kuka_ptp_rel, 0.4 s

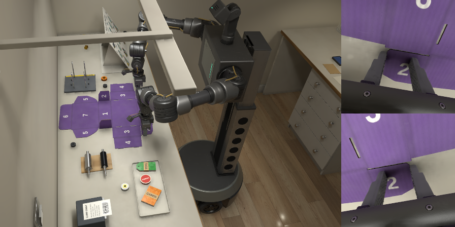R joints 91 25 -110 104 -66 -2 -14, 494 -160 15, 0 9 -100, 3 -100 -9, 41. L joints 94 27 -114 108 -62 -3 -9, 482 175 15, 0 -9 -100, 4 -100 9, 40. Torso joints 713. Base. Camera 611 1418 1341, -15 -71 -69, -99 14 7

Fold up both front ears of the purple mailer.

R: PTP_REL {A1 1.35, A2 -0.37, A3 0.81, A4 0.77, A5 -1.18, A6 1.57, A7 0.89}
R: GRIP(40.4)
L: PTP_REL {A1 1.35, A2 -0.50, A3 0.93, A4 0.96, A5 -1.14, A6 1.05, A7 1.61}
L: GRIP(39.6)
